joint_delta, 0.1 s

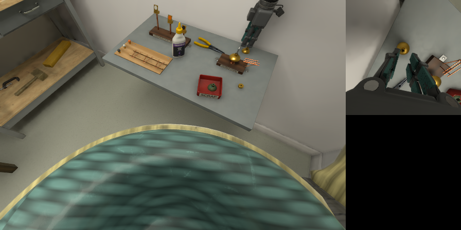R joints 133 39 35 98 -59 -64 -45, 776 -303 63, 1 1 -100, -99 17 0, 28. Torso joints 407. Base. Camera 114 5 505, 46 4 -89, 8 -100 0

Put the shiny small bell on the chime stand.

R492497499495499506498500 B500500500
